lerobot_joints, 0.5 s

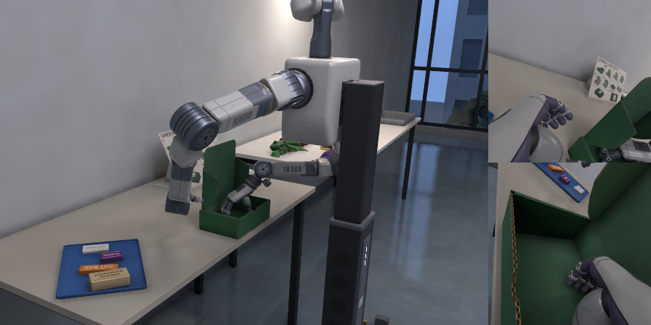R joints -9 12 -31 103 18 -53 -21, 358 -25 797, 0 1 -100, 66 76 1, 64, tips 20 2 124, 22 79 125, 4 82 125, -13 84 122, -27 85 109. L joints 57 73 -117 99 44 38 85, 388 241 953, -6 -92 -38, -100 7 -2, 63, tips 15 -8 124, 21 -86 125, 4 -85 125, -12 -85 122, -27 -88 109. Torso joints 849. Base. Camera -540 1512 1509, 48 -84 -26, -86 -50 3
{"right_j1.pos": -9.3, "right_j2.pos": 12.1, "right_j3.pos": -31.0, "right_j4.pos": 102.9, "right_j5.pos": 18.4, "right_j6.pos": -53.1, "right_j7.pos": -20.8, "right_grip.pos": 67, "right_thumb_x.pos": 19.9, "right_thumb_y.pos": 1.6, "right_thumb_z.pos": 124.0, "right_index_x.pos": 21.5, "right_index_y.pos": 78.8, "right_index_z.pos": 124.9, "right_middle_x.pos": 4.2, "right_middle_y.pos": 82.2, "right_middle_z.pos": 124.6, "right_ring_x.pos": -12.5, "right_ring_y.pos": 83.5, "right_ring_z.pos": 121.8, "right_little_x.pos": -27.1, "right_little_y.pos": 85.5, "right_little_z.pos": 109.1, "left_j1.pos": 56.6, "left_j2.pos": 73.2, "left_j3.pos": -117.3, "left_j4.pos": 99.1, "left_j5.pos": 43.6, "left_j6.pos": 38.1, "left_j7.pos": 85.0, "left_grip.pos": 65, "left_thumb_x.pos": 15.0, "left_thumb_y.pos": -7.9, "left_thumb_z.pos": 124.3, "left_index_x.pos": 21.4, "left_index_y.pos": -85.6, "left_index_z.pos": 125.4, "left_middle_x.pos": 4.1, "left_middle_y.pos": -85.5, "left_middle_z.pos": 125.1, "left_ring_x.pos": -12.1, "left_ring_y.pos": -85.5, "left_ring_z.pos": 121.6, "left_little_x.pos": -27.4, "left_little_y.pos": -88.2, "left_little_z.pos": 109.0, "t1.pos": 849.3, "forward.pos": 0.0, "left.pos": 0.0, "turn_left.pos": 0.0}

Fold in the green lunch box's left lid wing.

{"right_j1.pos": 1.8, "right_j2.pos": 12.7, "right_j3.pos": -33.2, "right_j4.pos": 92.0, "right_j5.pos": 24.7, "right_j6.pos": -50.5, "right_j7.pos": -21.2, "right_grip.pos": 41, "right_thumb_x.pos": 15.8, "right_thumb_y.pos": 22.8, "right_thumb_z.pos": 123.1, "right_index_x.pos": 20.7, "right_index_y.pos": 77.0, "right_index_z.pos": 124.8, "right_middle_x.pos": 4.2, "right_middle_y.pos": 79.4, "right_middle_z.pos": 124.5, "right_ring_x.pos": -12.4, "right_ring_y.pos": 83.0, "right_ring_z.pos": 121.7, "right_little_x.pos": -27.2, "right_little_y.pos": 85.1, "right_little_z.pos": 109.2, "left_j1.pos": 77.9, "left_j2.pos": 73.7, "left_j3.pos": -126.3, "left_j4.pos": 93.4, "left_j5.pos": 13.2, "left_j6.pos": 29.8, "left_j7.pos": 106.0, "left_grip.pos": 65, "left_thumb_x.pos": 14.9, "left_thumb_y.pos": -7.8, "left_thumb_z.pos": 124.2, "left_index_x.pos": 21.4, "left_index_y.pos": -85.7, "left_index_z.pos": 125.4, "left_middle_x.pos": 4.1, "left_middle_y.pos": -86.1, "left_middle_z.pos": 125.0, "left_ring_x.pos": -12.0, "left_ring_y.pos": -85.4, "left_ring_z.pos": 121.5, "left_little_x.pos": -27.3, "left_little_y.pos": -87.7, "left_little_z.pos": 108.8, "t1.pos": 848.2, "forward.pos": 0.0, "left.pos": -0.1, "turn_left.pos": 0.0}
